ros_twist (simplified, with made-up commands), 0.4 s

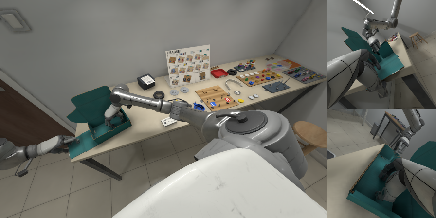R 614 -15 20, 1 -5 -100, -6 100 -5, 43, tips 14 22 134, 26 81 135, 7 80 135, -11 44 72. L 617 244 -3, 3 -50 -87, -5 86 -50, 26, tips 15 -21 122, 17 -80 123, 7 -47 80, -11 -44 72. Base. Camera 117 -42 628, 54 -37 -76, -56 -83 0

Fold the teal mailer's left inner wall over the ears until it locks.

right_twist: {linear: {x: 0.000, y: 0.000, z: 0.000}, angular: {x: 0.00, y: 0.00, z: 0.00}}
right_gripper: {position: 0.046}
right_thumb: {thumb_x: 0.000, thumb_y: 0.000, thumb_z: 0.000}
right_index: {index_x: 0.000, index_y: -0.003, index_z: 0.001}
right_middle: {middle_x: 0.000, middle_y: 0.000, middle_z: 0.000}
right_ring: {ring_x: 0.000, ring_y: 0.000, ring_z: 0.000}
left_twist: {linear: {x: 0.000, y: -0.024, z: 0.049}, angular: {x: 0.12, y: 0.00, z: 0.00}}
left_gripper: {position: 0.026}
left_thumb: {thumb_x: 0.000, thumb_y: 0.000, thumb_z: 0.000}
left_index: {index_x: 0.000, index_y: 0.000, index_z: 0.000}
left_middle: {middle_x: 0.000, middle_y: 0.000, middle_z: 0.000}
left_ring: {ring_x: 0.000, ring_y: 0.000, ring_z: 0.000}
cmd_vel: {linear: {x: 0.000, y: 0.000}, angular: {z: 0.000}}
